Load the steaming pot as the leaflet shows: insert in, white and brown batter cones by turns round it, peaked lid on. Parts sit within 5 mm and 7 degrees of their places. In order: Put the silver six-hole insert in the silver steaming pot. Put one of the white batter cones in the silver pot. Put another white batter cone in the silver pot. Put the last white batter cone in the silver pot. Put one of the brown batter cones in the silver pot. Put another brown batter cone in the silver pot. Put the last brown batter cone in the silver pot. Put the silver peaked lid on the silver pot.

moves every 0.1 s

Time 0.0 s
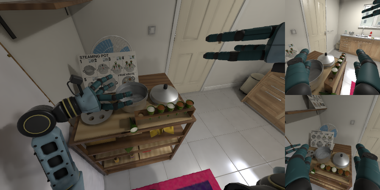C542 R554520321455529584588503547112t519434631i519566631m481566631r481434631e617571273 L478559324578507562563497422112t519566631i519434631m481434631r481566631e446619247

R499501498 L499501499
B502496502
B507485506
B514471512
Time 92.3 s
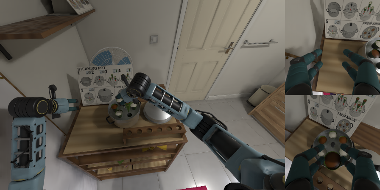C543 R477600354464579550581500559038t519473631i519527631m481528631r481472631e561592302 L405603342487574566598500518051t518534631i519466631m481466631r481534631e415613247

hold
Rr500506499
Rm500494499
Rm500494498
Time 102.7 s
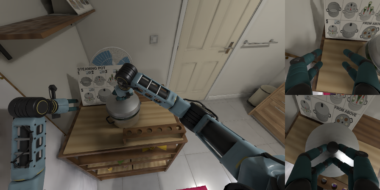C543 R472602360477588540586500551021t519482630i519519631m481505626r481495626e550582307 L405603342488574566598500518051t518534631i519466631m481466631r481534631e415613247

R502514500
R502519500
R502518499
R501513499
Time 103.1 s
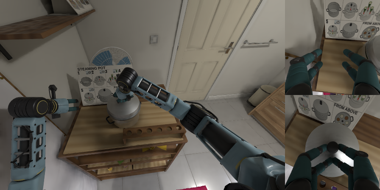C543 R472607360477588541586499550021t519482630i519519631m481505626r481495626e551584306 L405603342488574566598500518051t518534631i519466631m481466631r481534631e415613247

R501508498t500517494i500472487m500486492r500514492
Rt500506499i500490497m500495498r500505498
Rt500499500i500501500m500501500r500499500
R501501499t500497500i500503500m500503500r500497500
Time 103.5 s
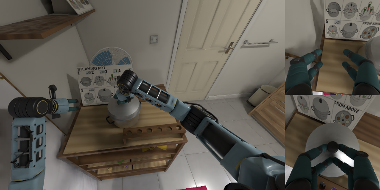C543 R472609360477588541586499551024t519481631i519520631m481507627r481494627e551585306 L405603342488574566598500518051t518534631i519466631m481466631r481534631e415613247

Rt500495500i500505500m500505500r500495500
Rt500490500i500509500m500515503r500485503
Rt500493500i500506500m500516504r500483504
Rt500497500i500503500m500514503r500485503
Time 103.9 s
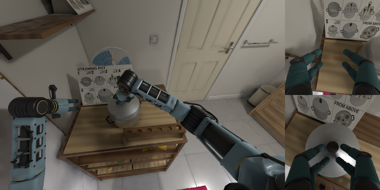C543 R472609360477588541586499551040t519472631i519528631m481518629r481482629e551585306 L405603342488574566598500518051t518534631i519466631m481466631r481534631e415613247

Rm500509502r500491502
Rr500495501
hold
Rm500502500r500498500
hold
Rm500501500
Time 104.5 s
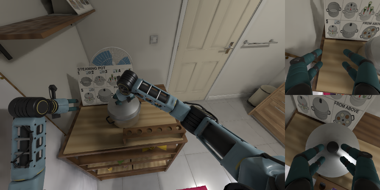C543 R472609360477588541586499551040t519472631i519528631m481528631r481472631e551585306 L405603342488574566598500518051t518534631i519466631m481466631r481534631e415613247

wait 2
R502486498
R503472496e496490505
R510459487503500502500e509487507
R519456475506500503500e524488507
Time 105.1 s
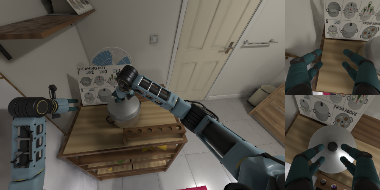C543 R473602359476588542586499551040t519472631i519528631m481528631r481472631e552583307 L405603342488574566598500518051t518534631i519466631m481466631r481534631e415613247

R530464461509500505500e543492504
R538476450511500507500t500494500i500506500m500506500r500494500e555497498
R543487443511500507500t500485500i500515500m500515500r500485500
R543492442510500507500
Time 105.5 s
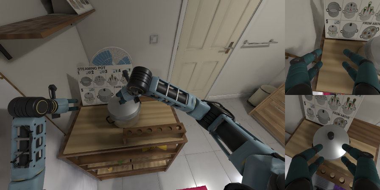C543 R483591345470580552586499550052t519466631i519534631m481533631r481467631e568582307 L405603342488574566598500518051t518534631i519466631m481466631r481534631e414613247

R538495448507500505500t500491500
R530496459504500503500
R519499474e519496495
hold
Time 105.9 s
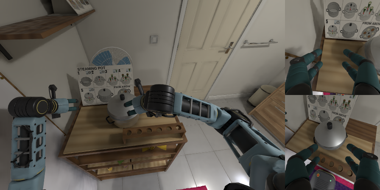C542 R494589331466574558586500550069t519457631i519543631m481542631r481458631e580584303 L405603342488574566598500518051t518534631i519466631m481466631r481534631e414613248

hold
hold
hold
hold
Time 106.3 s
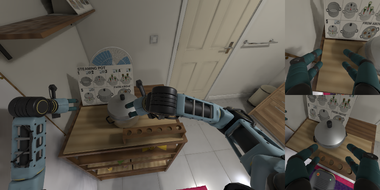C543 R495589330466574558586500550070t519457631i519543631m481542631r481457631e582583302 L405603342488574566598500518051t518534631i519466631m481466631r481534631e414613248

hold
hold
hold
hold
